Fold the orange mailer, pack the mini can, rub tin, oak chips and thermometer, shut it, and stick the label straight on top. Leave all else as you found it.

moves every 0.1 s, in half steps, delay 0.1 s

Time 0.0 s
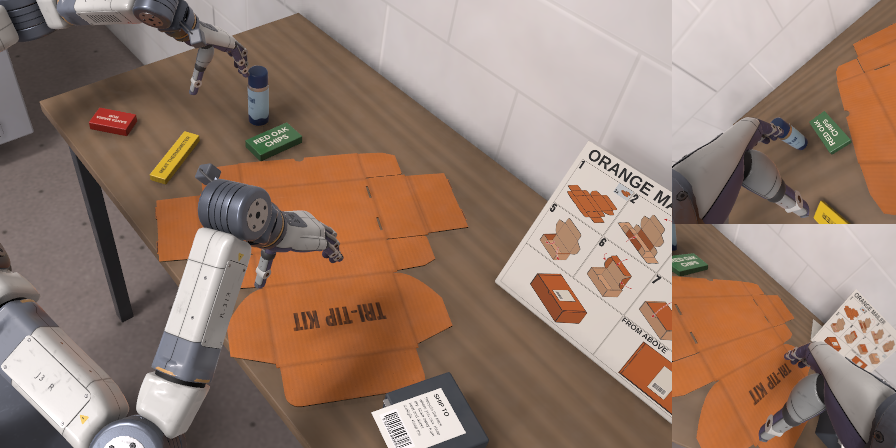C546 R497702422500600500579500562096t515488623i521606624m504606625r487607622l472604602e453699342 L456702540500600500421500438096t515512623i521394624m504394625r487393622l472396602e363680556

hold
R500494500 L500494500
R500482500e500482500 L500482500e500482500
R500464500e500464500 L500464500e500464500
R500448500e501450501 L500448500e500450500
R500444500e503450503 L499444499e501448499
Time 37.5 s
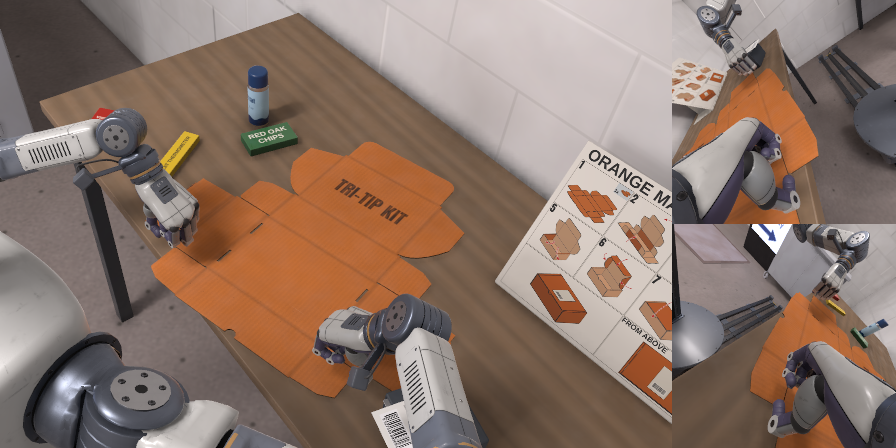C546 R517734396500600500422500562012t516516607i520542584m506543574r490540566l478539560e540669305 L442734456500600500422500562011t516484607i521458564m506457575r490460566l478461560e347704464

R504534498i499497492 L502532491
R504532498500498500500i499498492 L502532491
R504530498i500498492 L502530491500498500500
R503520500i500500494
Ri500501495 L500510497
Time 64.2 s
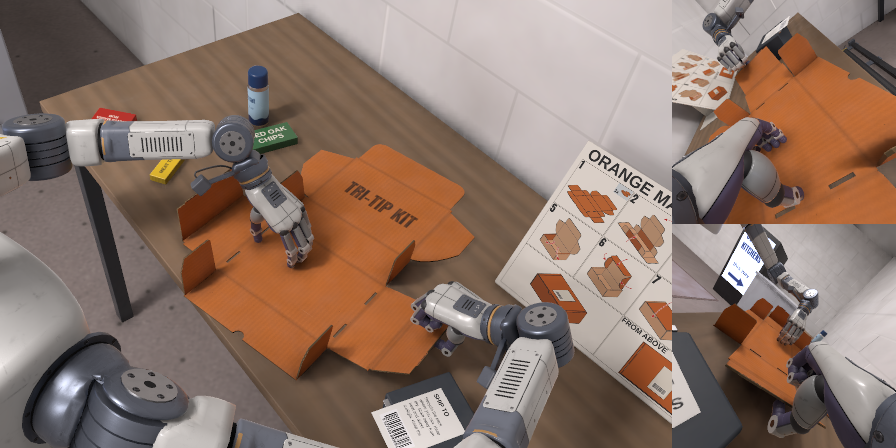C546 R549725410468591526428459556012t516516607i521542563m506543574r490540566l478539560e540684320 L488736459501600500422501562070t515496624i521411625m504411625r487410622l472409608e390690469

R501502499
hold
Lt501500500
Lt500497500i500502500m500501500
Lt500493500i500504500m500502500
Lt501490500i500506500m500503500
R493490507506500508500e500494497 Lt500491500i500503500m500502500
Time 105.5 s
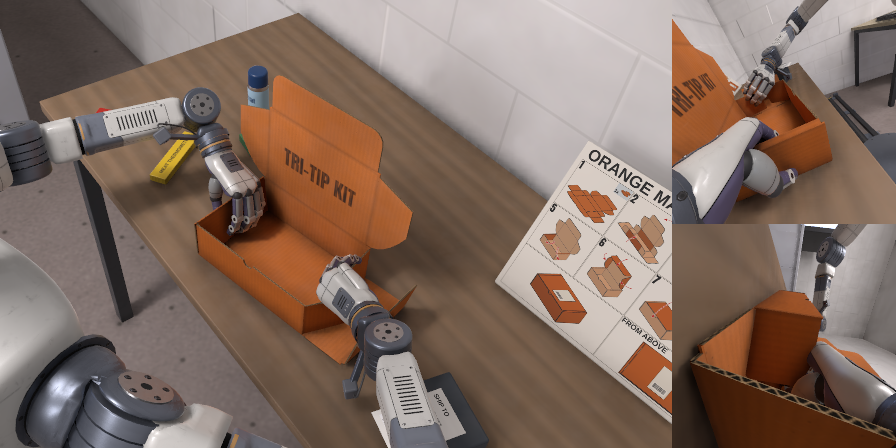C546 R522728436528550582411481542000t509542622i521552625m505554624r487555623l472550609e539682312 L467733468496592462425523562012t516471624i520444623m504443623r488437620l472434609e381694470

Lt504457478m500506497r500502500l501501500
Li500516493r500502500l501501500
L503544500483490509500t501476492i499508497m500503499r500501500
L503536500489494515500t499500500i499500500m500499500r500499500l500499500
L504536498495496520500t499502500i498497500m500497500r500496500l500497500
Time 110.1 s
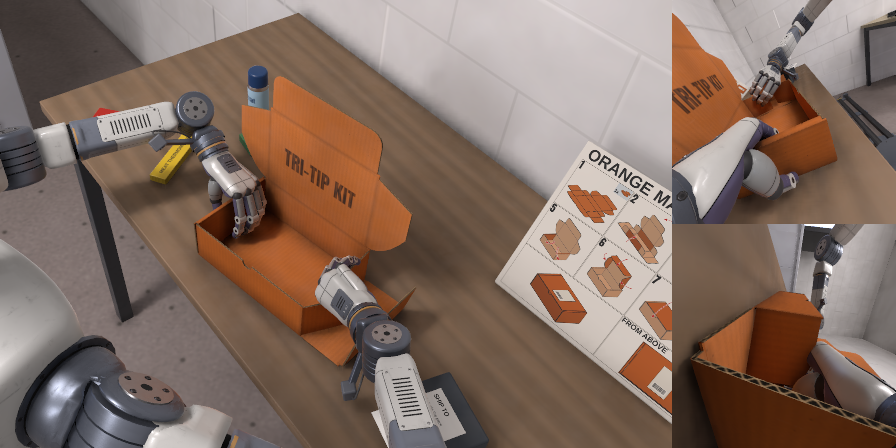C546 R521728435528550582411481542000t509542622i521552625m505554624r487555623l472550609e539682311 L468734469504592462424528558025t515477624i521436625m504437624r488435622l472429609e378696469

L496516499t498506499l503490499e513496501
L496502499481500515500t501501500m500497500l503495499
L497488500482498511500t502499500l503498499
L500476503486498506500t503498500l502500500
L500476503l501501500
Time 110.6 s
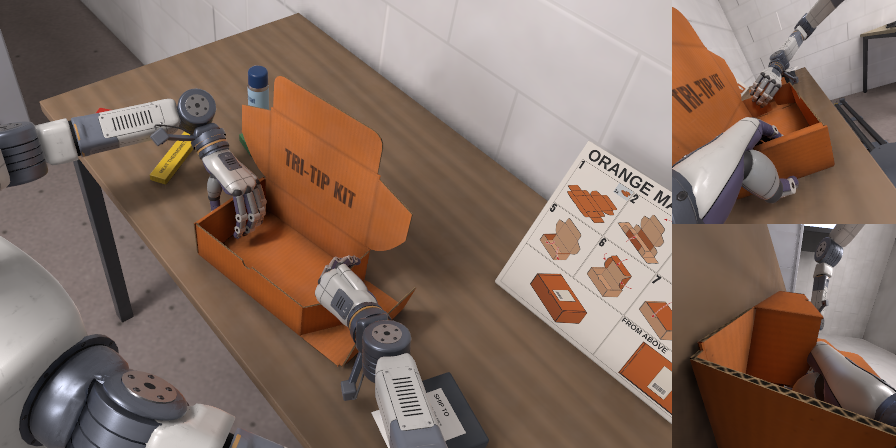C546 R521728436528550582411481542000t509542622i521552625m505554624r487555623l472550609e539682311 L467732468500590456422528557039t513481624i521427626m504427625r488427621l475417608e378695470

Lt501499500l499504501
Ll498506501
L504504504r499501500
Ll498504501
Ll499502500
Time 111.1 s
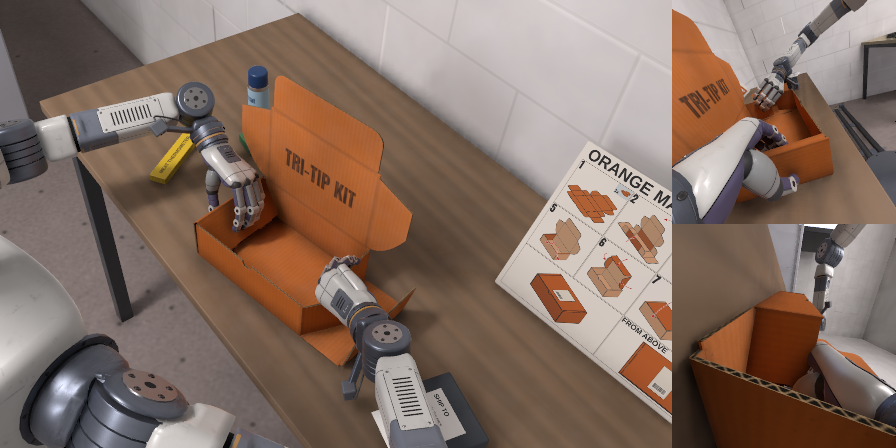C546 R521728436528549582411481542000t509542622i521552625m505554624r487555623l472550609e539682310 L466728468499588453422529555037t515479624i521427626m504427625r488426621l473423609e378694470

hold
L503506506
L505506507
hold
Lr501501500
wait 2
L501514499t500498500i500502500l500504500
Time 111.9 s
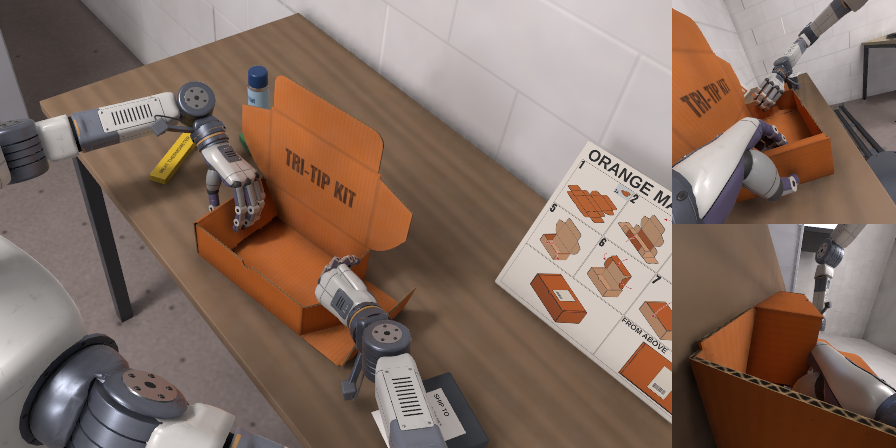C546 R521728436528549582411481542000t509542622i521552625m505554624r487555623l472550609e539682311 L466728468499588453422529555037t515480624i521427626m504427625r488426622l472425609e379694470

L498524496t500494499i500504499m500501500
L498532496500500503500t501490499i499507499m500503500
L501534501505502507500t501489498i499506499m500504499r500501500l500501500
L504534501509504511500i500505499r500501500
L506540500512508516500t500492498i500504499m500503499l500501500
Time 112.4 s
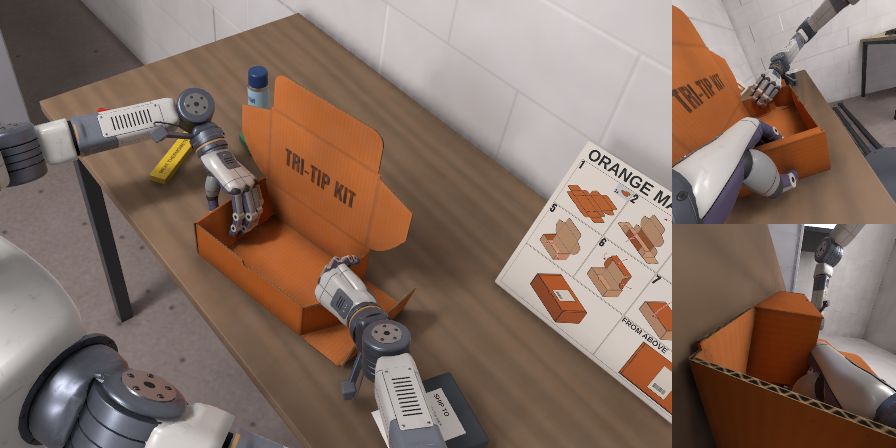C546 R521728436528549582411481542000t509542622i521552625m505554624r487555623l472550609e539682311 L466731467498590456422526557026t516473623i521433625m504430625r488427622l472428609e378695470

L508546497512510522500t499493499m500502500r500501500
L510548495512510525500i500502500r500501500
L510550493510510528500t499495499m500501500l501501500
L505548494508510529500t499496499r500501500
L503542497501506523500t498496499i500499500
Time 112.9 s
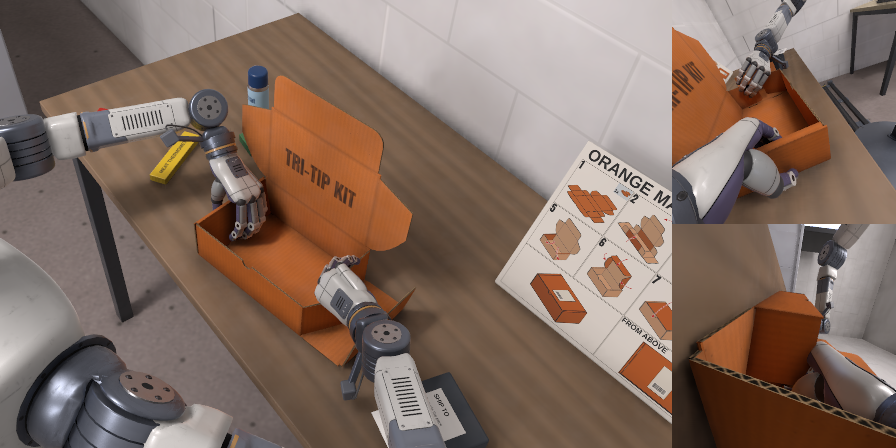C546 R521728436528549582411481542000t509542622i521552625m505554624r487555623l472550609e539683311 L467735468485595471424508564023t517473624i521437624m504432624r488428622l472429609e383691471

Lt498498500i500498501m500499501
Lt498500501
Lt498501501i500498501
hold
Lt499499500i500501500m500502500
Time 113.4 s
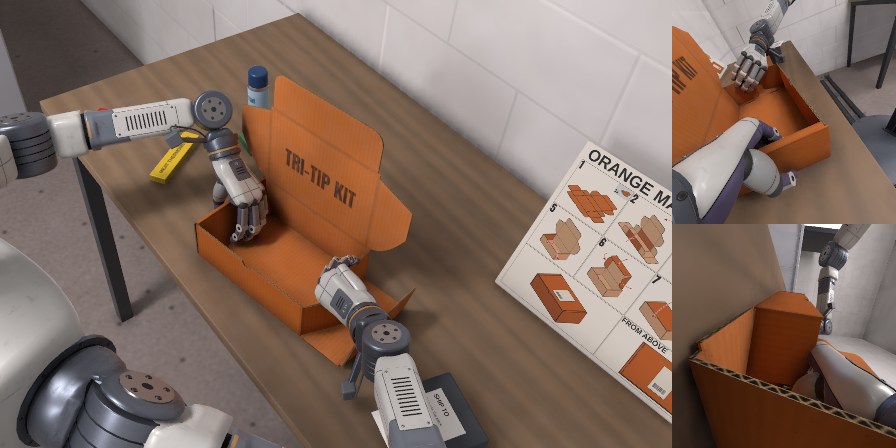C546 R521728436528549582411481542000t509542622i521552625m505554624r487555623l472550609e539683311 L467735468483595474424504565026t516474624i521434625m504431625r488429621l472430609e384690471

hold
L500532497488502513500t501489497i500506498m500504499r499501500
L497526500483500506500t502474491i499514496m500507498r500503499l501501500e507506495
L496518502477496501500t505460481i499521492m500511496r500505499l501502500
L494510503476494497500t505458479i499519492m500510496r500505499
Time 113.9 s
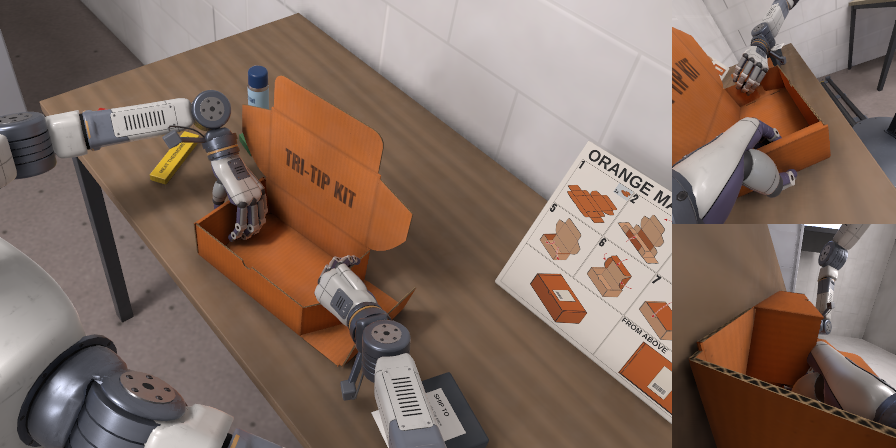C546 R521728436528550582411481542000t509542622i521552625m505554624r487555623l472550609e539683311 L466735468485595472424507565017t515471624i520442623m504437624r488431621l472430609e383690471

L496500502473490494500t506457478i500515494m501508497l501502500
L496494504471488490500i500513495r500503500l501502500
L497490506471486490500t508456477i500511495m500502500r500503500
L499490507476486491500r500503500l501502500
L503492506480486495500t508454475i499516493m500505499r500503499l501502500
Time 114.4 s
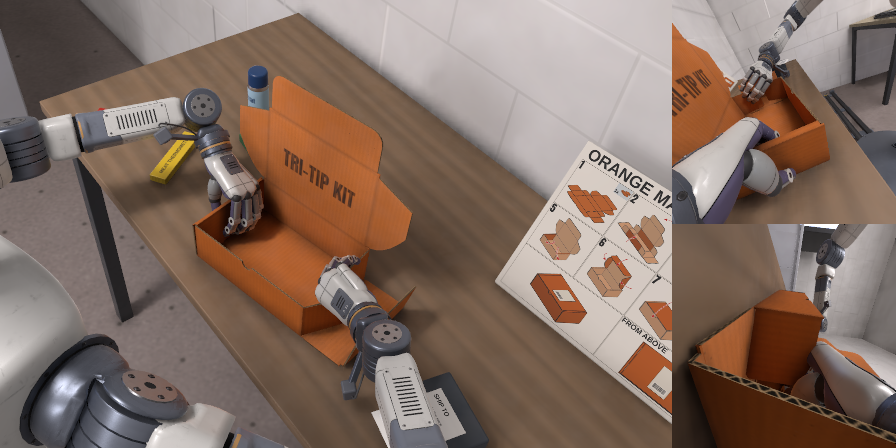C546 R521728436528550582411481542000t509542622i521552625m505554624r487555623l472550609e539682311 L465733467493592462424520562007t514469624i521447622m504446621r488437620l472433609e380693471

L506496503483488498500t508456476m500505499r500503499
Lt508457477i500516493m500505499l501502500
Lt509456476l501502500
L507500504r500501500
Ll500502500
L507506504t510455475
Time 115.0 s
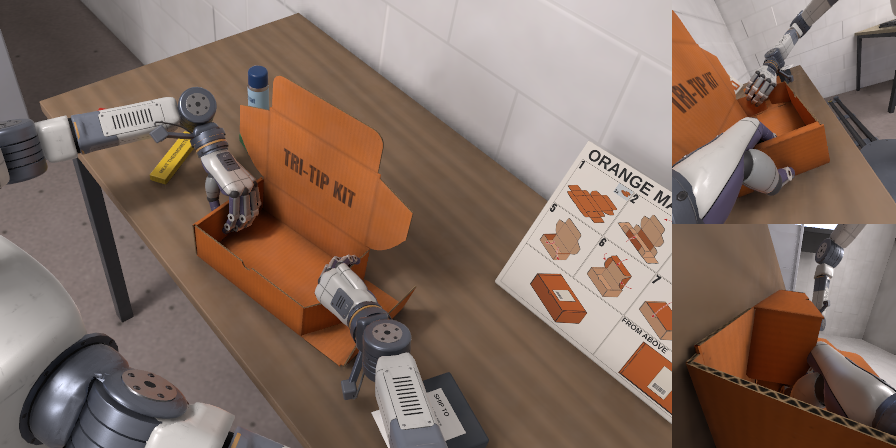C546 R521728436528550582411481542000t509542622i521552625m505554624r487555623l472550609e539682311 L465732468495591458423523560005t513468624i518449623m504448622r488440619l472435609e378694470

L507518504r500501500
L507524504l500502500
Lr500501500
Lr500501500
Lt507456476l502503500
Lr500501500
L507524501t507458478i502514493
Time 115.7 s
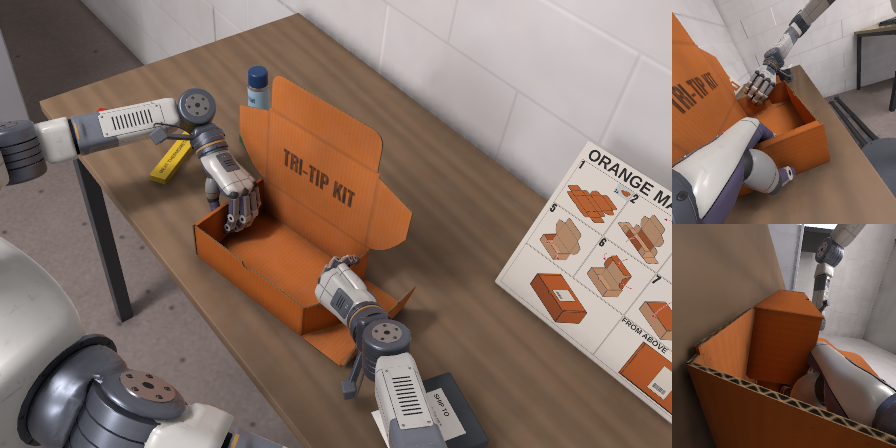C546 R521728436528550582411481542000t509542622i521552625m505554624r487555623l472550609e539682311 L465733468496591459424524560004t514468624i518449623m504448622r488442619l471438609e379694470

L507536501t506464483i502510495m501501499r500500501l501502500
L506552503t505468486i502508496m500499500
L506558503t504470488i503506497
L504564501t503472490i501505498m500499501
L506564500t502474491m500499501
Lt501476492i500504499m500499501
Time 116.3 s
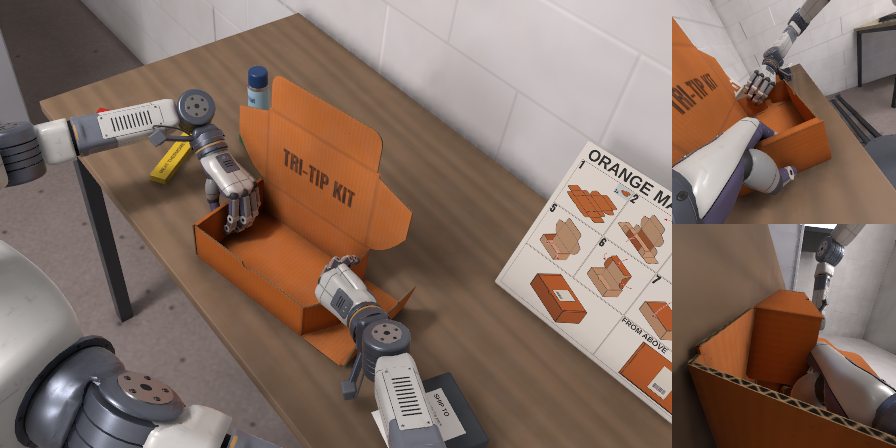C546 R521728436528549582411481542000t509542622i521552625m505554624r487555623l472550609e539683311 L465733468499592461424524561005t517468624i521448623m504447622r488442620l472439609e379695470

R509510508499500501500 L509508508497500503500
Li499505498l501502500
L509508505
R499510504 Lt499480492i499509496m500502499
hold
